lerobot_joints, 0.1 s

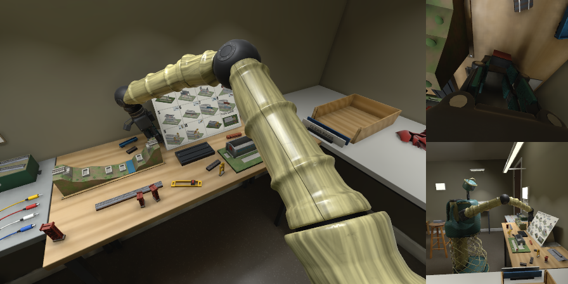R joints 112 8 47 69 115 78 -43, 903 -54 36, 0 -30 -95, 100 1 0, 34. Torso joints 532. Base. Head -22 38. Camera 130 -33 573, 73 -30 -61, -38 -93 0
{"j1.pos": 112.4, "j2.pos": 8.2, "j3.pos": 47.1, "j4.pos": 68.9, "j5.pos": 115.2, "j6.pos": 78.3, "j7.pos": -43.4, "grip.pos": 31, "t1.pos": 531.5, "forward.pos": 0.0, "left.pos": 0.0, "turn_left.pos": 0.0, "pan.pos": -22.0, "tilt.pos": 37.6}

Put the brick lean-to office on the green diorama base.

{"j1.pos": 112.7, "j2.pos": 8.1, "j3.pos": 47.3, "j4.pos": 68.7, "j5.pos": 115.6, "j6.pos": 78.7, "j7.pos": -43.0, "grip.pos": 25, "t1.pos": 531.6, "forward.pos": 0.0, "left.pos": 0.0, "turn_left.pos": 0.0, "pan.pos": -22.0, "tilt.pos": 37.6}
